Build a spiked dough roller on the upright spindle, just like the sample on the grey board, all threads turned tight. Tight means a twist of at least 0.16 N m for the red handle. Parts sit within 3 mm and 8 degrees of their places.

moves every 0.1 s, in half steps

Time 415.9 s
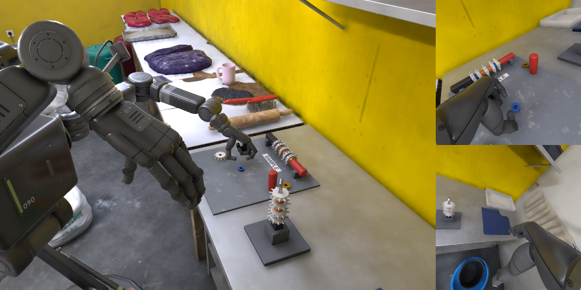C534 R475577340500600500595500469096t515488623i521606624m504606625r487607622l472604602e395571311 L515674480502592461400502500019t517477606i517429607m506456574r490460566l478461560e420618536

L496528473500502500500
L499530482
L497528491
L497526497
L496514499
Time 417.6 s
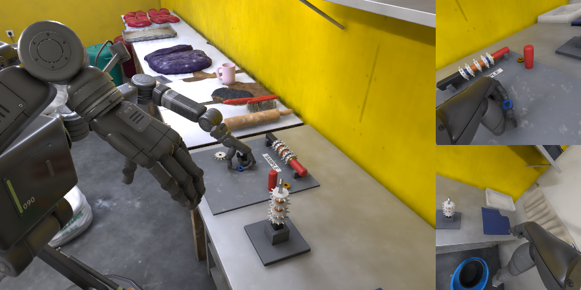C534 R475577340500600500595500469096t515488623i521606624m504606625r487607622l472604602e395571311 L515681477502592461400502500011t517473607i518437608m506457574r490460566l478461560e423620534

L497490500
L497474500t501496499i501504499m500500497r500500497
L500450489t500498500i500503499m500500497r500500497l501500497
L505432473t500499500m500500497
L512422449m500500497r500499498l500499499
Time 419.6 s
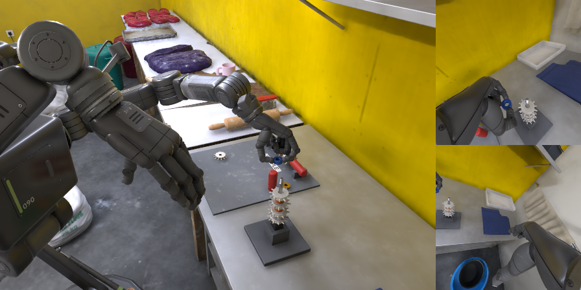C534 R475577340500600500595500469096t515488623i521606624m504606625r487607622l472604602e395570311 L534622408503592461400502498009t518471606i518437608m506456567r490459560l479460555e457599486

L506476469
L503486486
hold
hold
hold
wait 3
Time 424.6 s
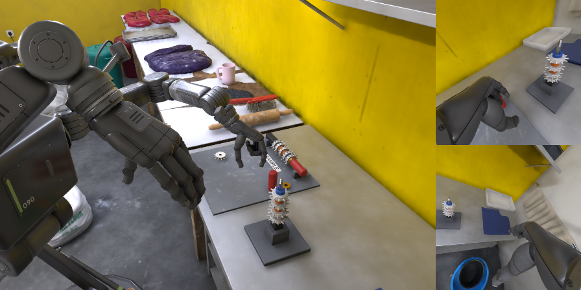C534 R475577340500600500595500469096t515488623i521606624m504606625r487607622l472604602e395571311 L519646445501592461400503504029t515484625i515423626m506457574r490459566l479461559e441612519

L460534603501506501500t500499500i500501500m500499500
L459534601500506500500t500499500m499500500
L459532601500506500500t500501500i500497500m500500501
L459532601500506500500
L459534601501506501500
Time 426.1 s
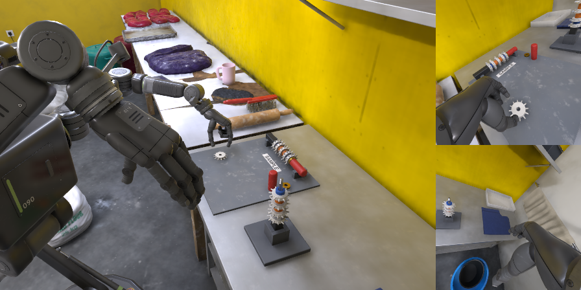C534 R475577340500600500595500469096t515488623i521606624m504606625r487607622l472604602e395571311 L497667504497593462401502514028t515483624i515423625m506456575r490459566l479461559e399616544

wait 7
L499496496
hold
hold
L499498499
hold
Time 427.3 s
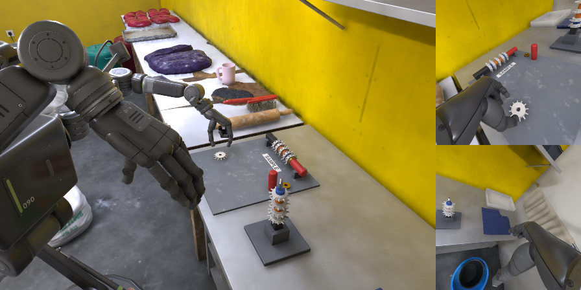C534 R475577340500600500595500469096t515488623i521606624m504606625r487607622l472604602e395571311 L497667504497593462401502514028t515483624i515423625m506456575r490459566l479461559e399616544

L496504493
L493514482
L493524476
L495528480
L496530487
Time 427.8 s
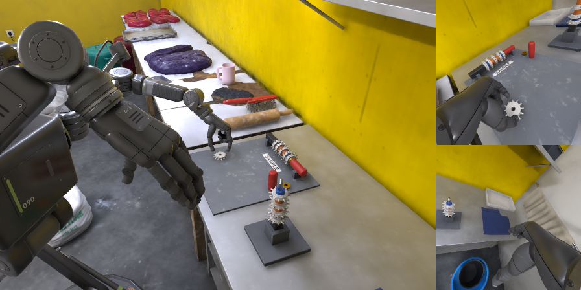C534 R475577340500600500595500469096t515488623i521606624m504606625r487607622l472604602e395571311 L496672500497593462401502514028t515483624i515423625m506456575r490459566l479461559e399616544

L497528494
L497520497
hold
hold
hold
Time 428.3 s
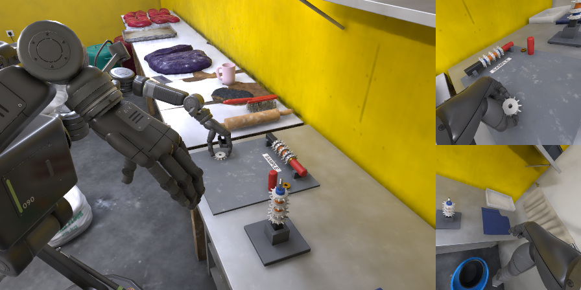C534 R475577340500600500595500469096t515488623i521606624m504606625r487607622l472604602e395571311 L496676500497593462401502514028t515483624i515423625m506456575r490459566l479461559e400616544

Lt500495500i500505500
hold
hold
Lt499495500i500505500
Li499500500
Lt499496500
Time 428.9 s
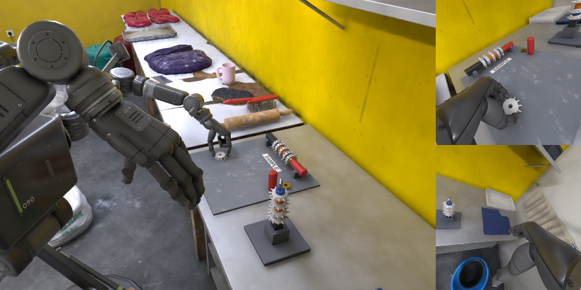C534 R475577340500600500595500469096t515488623i521606624m504606625r487607622l472604602e395571311 L496676500497593462401502514022t516479625i515426625m506456575r490459566l479461559e400616544

Lt499495500
Lt499495500
Lt499495500
Lt499494500i501500500
Lt499498499i501501500
Lt499490497i501510498m500500498r500500499
Lt501482495i502518496m500500497r500500497l501500498
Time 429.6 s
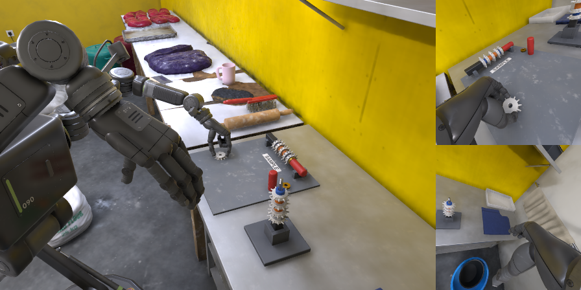C534 R475577340500600500595500469096t515488623i521606624m504606625r487607622l472604602e395571311 L496676500497593462401502514021t516477625i515426625m506456574r490459565l479461559e400616544

Lt501475493i503524494m500500497
L500494497m500500497r500500497l501500497
L500478497m500500497r500500497
L503458489t501478494i502521495m500500497l500500498
L507438476t500486496i501514497m500500497r500500497l500500498
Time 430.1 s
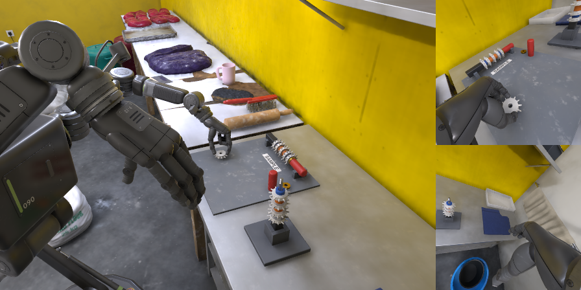C534 R475577340500600500595500469096t515488623i521606624m504606625r487607622l472604602e395571311 L496674500497593462401502514020t516476625i516426626m506456570r491460561l479461556e400616544

L518432455t500488497i501512498m500500497l500499498
L529434430500498500500m500500497r499499497l500499498
L537440411501496501500m500500497l500499498
L540442403501494501500m500500497l500499498
L540442406500494500500m500499498r500499499
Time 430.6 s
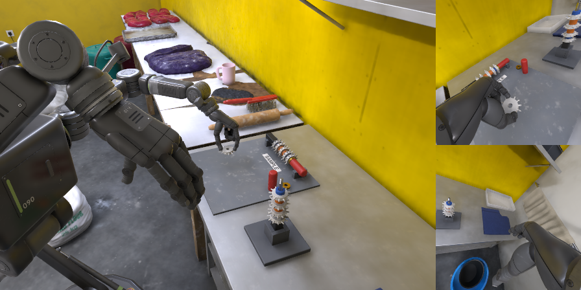C534 R475577340500600500595500469096t515488623i521606624m504606625r487607622l472604602e395571311 L503659485497593463401502512020t515476625i516425626m506456565r490459557l478459552e411616540

L538440404500494497500e573492466
L538440404500494497500e574486459
L538440404500494500500r500499499l500499499e574482453
L538442404500494500500e576478446
L538442404
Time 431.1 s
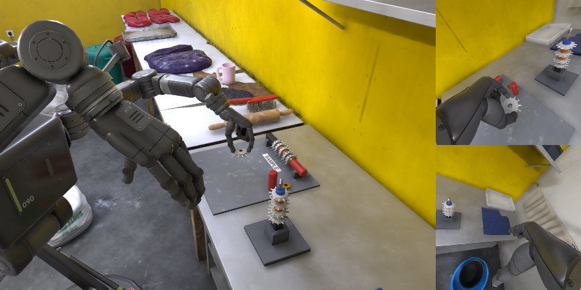C534 R475577340500600500595500469096t515488623i521606624m504606625r487607622l472604602e395570311 L514643459499593463400502506021t515476625i516425626m506455563r490458556l478458551e430613529

L540442406501494499500
L538442407500494500500
L537440406499494499500
L537442406499494499500
L537440406501494499500e552462413
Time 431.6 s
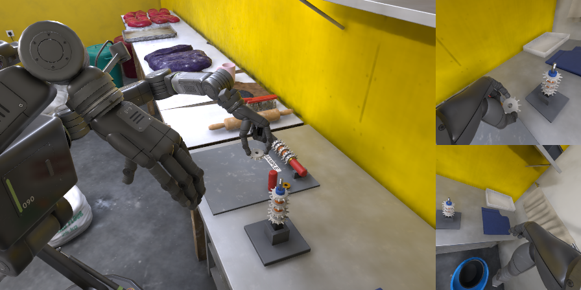C534 R475577340500600500595500469096t515488623i521606624m504606625r487607622l472604602e395570311 L524629436501593462400502502021t515476625i516425626m506455563r490457556l478458551e446606511

L537442406501494499500e548458406
L537442409500494500500e540462403
L534446414e534466403
L527454427499496499500
L519470448t501486497i501514497
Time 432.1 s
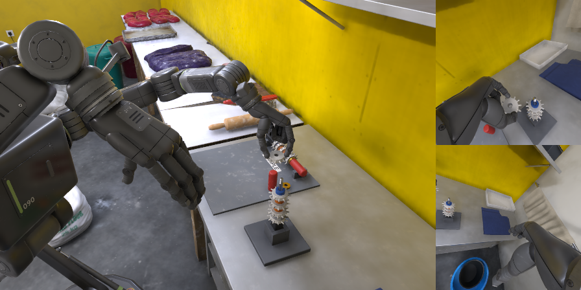C534 R475577340500600500595500469096t515488623i521606624m504606625r487607622l472604602e395571311 L533617414502593463400501498021t515476625i516425626m506455563r490457556l478458551e456597487

L512478469t500488498i500512498m500500499
L504488487
L499494496t500488497i501512498
hold
hold
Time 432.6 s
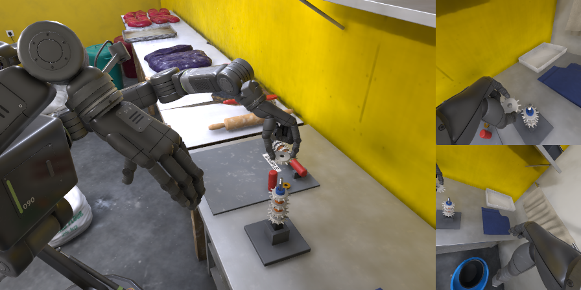C534 R475577340500600500595500469096t515488623i521606624m504606625r487607622l472604602e395571311 L535614410503593462400502497021t515476625i515425626m506455562r490457556l478458551e457596482

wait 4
L497498503
hold
hold
L497498500
hold
L497498497
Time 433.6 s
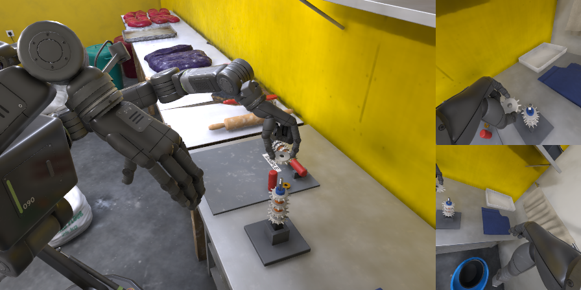C534 R475577340500600500595500469096t515488623i521606624m504606625r487607622l472604602e395571311 L535614410503593462400502497021t515476625i515425626m506455562r490457556l478458551e457596483

L495498483
L492498466499500499500
L489498452496500496500
L488502445496500496500
L491508456
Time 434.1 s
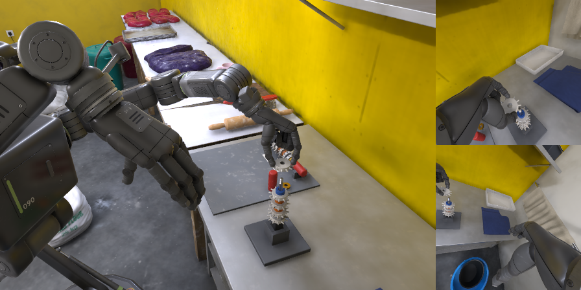C534 R475577340500600500595500469096t515488623i521606624m504606625r487607622l472604602e395571311 L534615402505592461400504497021t515476625i515425626m506455562r490457556l478458551e458596478

L493516473499500499500
L496524490
L497528497
L497528500e501506504
L499526501e501506504
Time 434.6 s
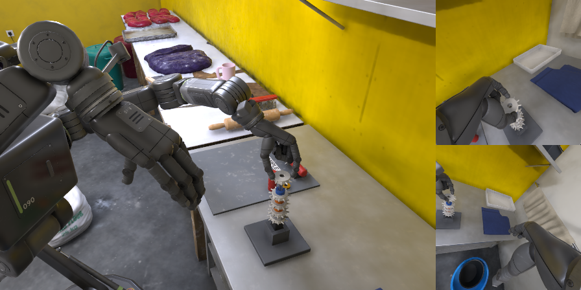C534 R475577340500600500595500469096t515488623i521606624m504606625r487607622l472604602e395571311 L534621398505592460400504497021t515476625i515425626m506455562r490457556l478458551e459598477

L497526503
L497528500
L497528500
L497524500
L497514500
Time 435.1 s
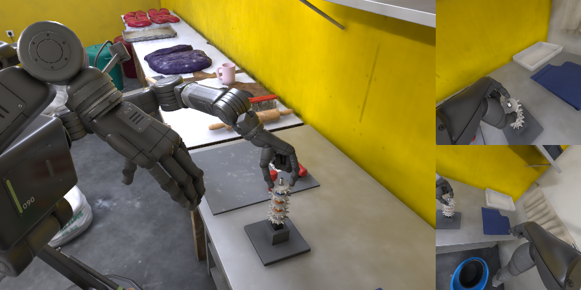C534 R475577340500600500595500469096t515488623i521606624m504606625r487607622l472604602e395571311 L534628398505592460400504497021t515476625i515425626m506455562r490457556l478458551e459601479

L497504500
Lt501487497i502513497
Lt501485497i502516497
Lt501482496i502518496
Lt501480494i502520495
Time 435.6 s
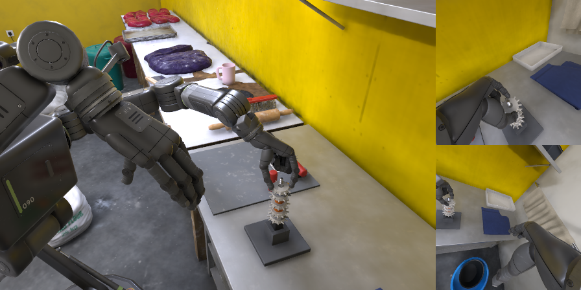C534 R475577340500600500595500469096t515488623i521606624m504606625r487607622l472604602e395571311 L533629398505591460400504497021t516476625i515425626m506455562r490457556l478458551e459602479

Lt501478493i502522494
Lt500479494i502520495
Lt500480495i502518497m500500501
Lt499495500i500504501m500500503r500500501l500500501
Lt499513502i500483501m500501506r500500503l501501502
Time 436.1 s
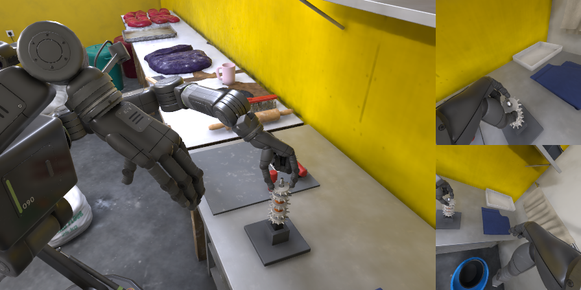C534 R475577340500600500595500469096t515488623i521606624m504606625r487607622l472604602e395571311 L533629398505591460400504497020t516475625i515425626m506455563r490457556l478458551e459602479

Lt499531500i500475499m500500506r500503505l501502503
Lt498535498i500472497m500500506r500501505l500501504
Lt499523497m500500506r500501503l501502506
Lt500510497r500500502l500501505
Lr500500502l501501503
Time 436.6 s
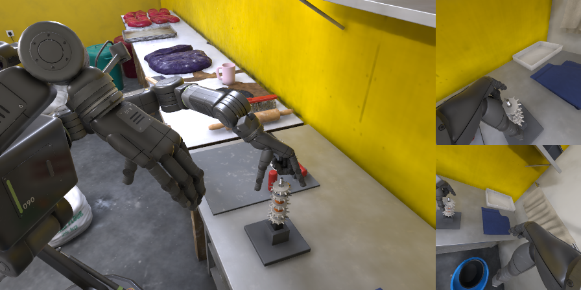C534 R475577340500600500595500469096t515488623i521606624m504606625r487607622l472604602e395571311 L534629398505592460400504497069t515510623i515397624m506456573r490459562l479461558e459602479

Lr500500502l500500502
Lt500501500r500500502
Lr500500502
R497498500
R496488501e503496503 L497488500e503510494
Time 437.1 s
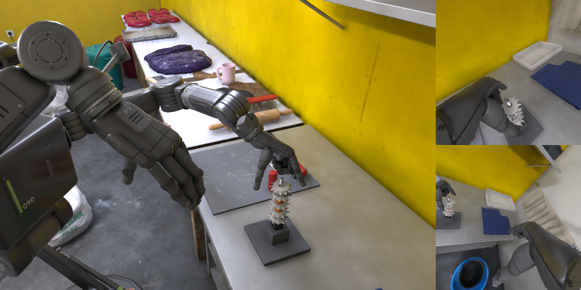C534 R475577340500600500595500469096t515488623i521606624m504606625r487607622l472604602e395570311 L534629398505592460400504497071t515512623i515396624m506456574r490459565l479461560e459602479

R493472501e500482506 L496470501e502514490
R493454501e497466508 L496452501e500510483
R493444501499500499500e496454513 L494442500e498500477
R496446501e497454514 L496444499e496492476
R499456501e498460510 L497456500501500499500e495488480
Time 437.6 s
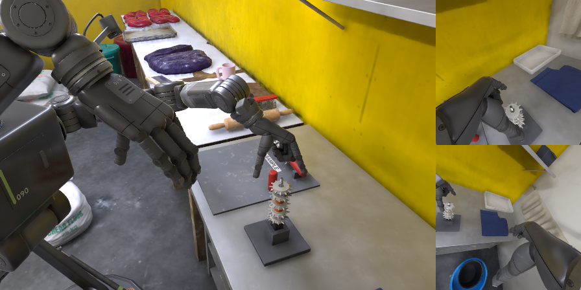C534 R474566340501600500595499469096t515488623i521606624m504606625r487607622l472604602e394562314 L533618398505591460400504497071t515512623i515396624m506456574r490459566l479461560e459602475

R500460500e500460508 L500460500e493482482
R500458500e498460507 L500460500e493480482
R499458499e498458507 L499458499e495480480
R499460499e499460504 L497462500e495480480
R500460500e500458506 L497460500500500500500e495482477
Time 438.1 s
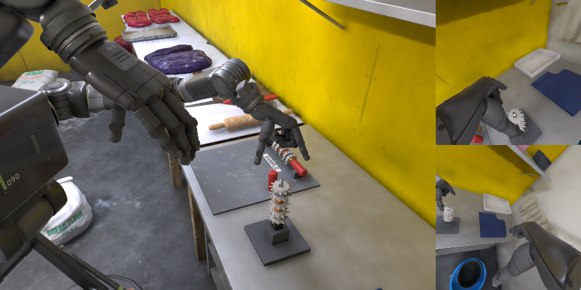C534 R474556340501600500595499469096t515488623i521606624m504606625r487607622l472604602e394552315 L533608398506592460400505497071t515512623i515396624m506456574r490459566l479461560e457598471

R500466500501500501500e500462503 L499466499e493486476
R500478500e501474499 L500480500e495500474
Le496510482
hold
L497498500500500500500
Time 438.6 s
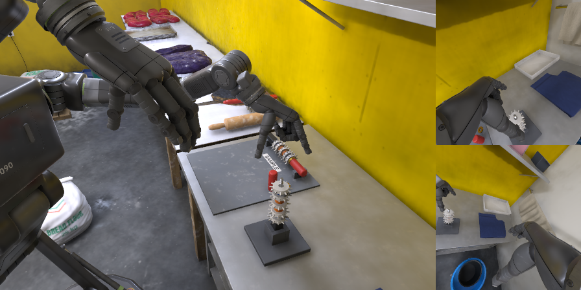C534 R475552340500600500595500469096t515488623i521606624m504606625r487607622l472604602e394546315 L534605398505592460400504497071t515512623i515396624m506456574r490459566l479461560e456598467

hold
R496496501
hold
hold
hold
B502502497
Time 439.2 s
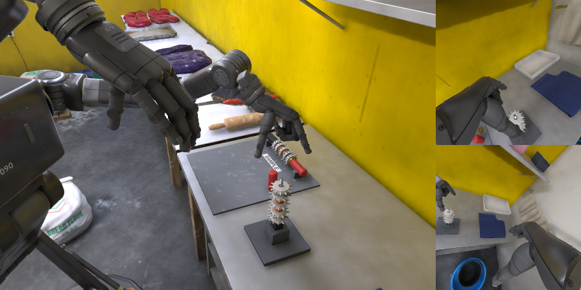C534 R475552340500600500595500469096t515488623i521606624m504606625r487607622l472604602e394546315 L534604398505592460400504497071t515512623i515396624m506456574r490459566l479461560e456597467

B509508486
B520517470
B532526454
B541532443
B544535438
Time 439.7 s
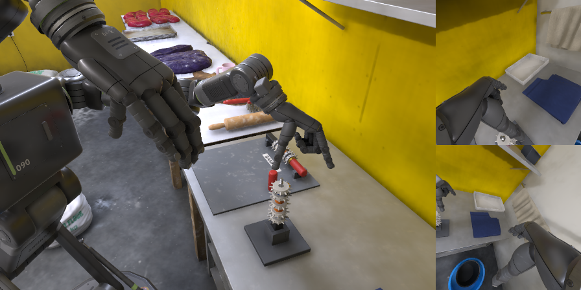C534 R477551332501600500591500459096t515488623i521606624m504606625r487607622l472604602e396546317 L542603384502592460400505507071t515512623i515396624m506456574r490459566l479461560e477597459

B542534439
B537530446
B529523457
B518514474
hold
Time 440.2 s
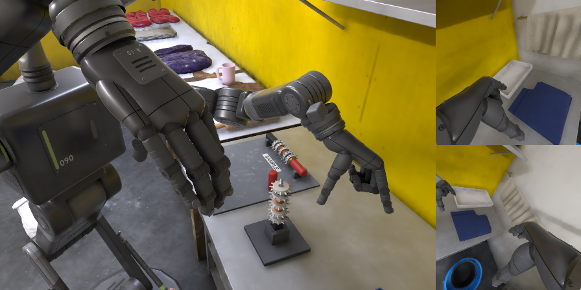C534 R486552317500600500581500442096t515488623i521606624m504606625r487607622l472604602e399546317 L559604354493592461404504528071t515512623i515396624m506456574r490459566l479461560e505597443

hold
hold
hold
hold
hold
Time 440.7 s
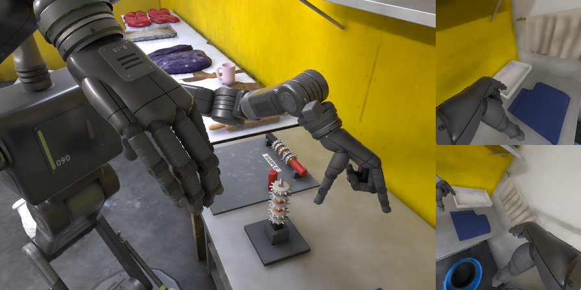C534 R484551317500600500581500442096t515488623i521606624m504606625r487607622l472604602e400546318 L558604354493592460404505527071t515512623i515396624m506456574r490459566l479461560e505597443

hold
hold
hold
hold
hold
